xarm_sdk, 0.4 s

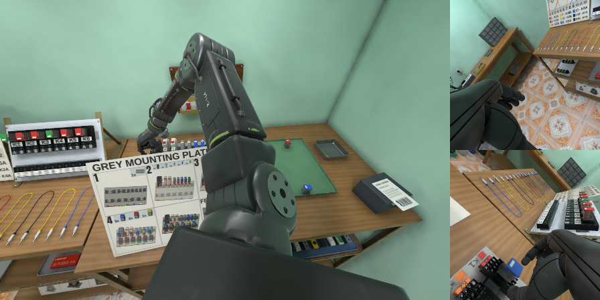R 500 -498 910, 0 -1 -100, 90 44 -1, 20, tips 13 16 104, 13 62 105, 5 36 59, -8 34 52, -18 34 47. L 507 258 1160, 0 0 -100, -100 0 0, 81, tips 13 10 103, 18 -89 104, 3 -90 105, -11 -90 102, -24 -88 86. Base. Head -75 43. Camera 76 -80 1406, 19 -71 -68, -97 -26 0
right.set_servo_cartesian([500.0, -497.6, 909.7, -179.6, 0.8, 116.4])
right.set_gripper_position(216)
right.move_thumb(12.9, 16.1, 104.1)
right.move_index(13.1, 61.8, 104.8)
right.move_middle(5.1, 36.5, 59.1)
right.move_ring(-8.2, 34.0, 51.5)
right.move_little(-18.0, 33.5, 47.4)
left.set_servo_cartesian([507.3, 257.8, 1160.4, 179.8, 0.0, -90.0])
left.set_gripper_position(850)
left.move_thumb(12.6, 10.4, 103.3)
left.move_index(17.7, -89.0, 104.3)
left.move_middle(3.4, -89.5, 105.2)
left.move_ring(-10.5, -90.1, 102.1)
left.move_little(-23.7, -87.9, 85.7)
base.move(0.0, 0.0, 0.0)
head.move(-75.0, 43.0)

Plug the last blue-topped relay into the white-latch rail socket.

right.set_servo_cartesian([397.3, -540.6, 913.3, -179.5, 0.3, 130.8])
right.move_thumb(13.0, 15.9, 104.1)
right.move_index(13.1, 61.9, 104.7)
right.move_middle(4.9, 36.8, 61.5)
right.move_ring(-8.2, 33.9, 54.1)
right.move_little(-18.2, 33.6, 49.2)
left.set_servo_cartesian([506.6, 256.9, 1160.9, 179.9, -0.1, -90.0])
base.move(-0.1, 0.0, 0.0)
